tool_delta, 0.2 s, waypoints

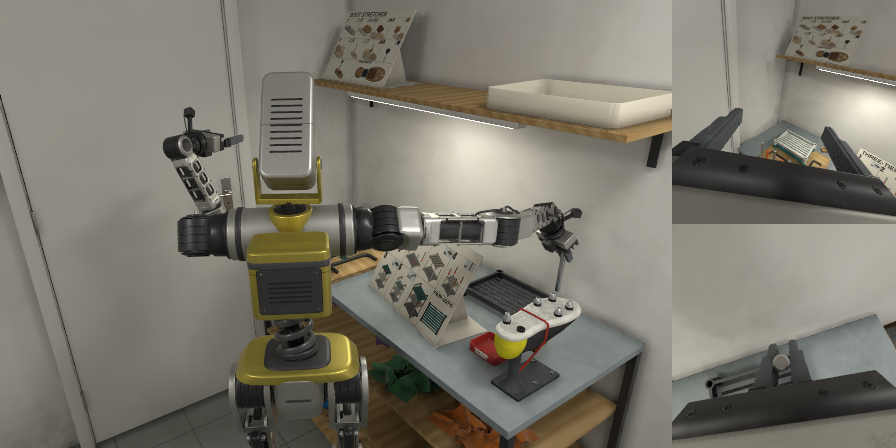R 699 724 1427, 52 81 26, 44 1 -90, 15. L -354 339 1537, 40 7 92, 91 7 -40, 110. Base. Camera 914, -1 38 92, 100 3 0

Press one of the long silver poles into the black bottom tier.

R498513515500500500485 L500500500 B500500500
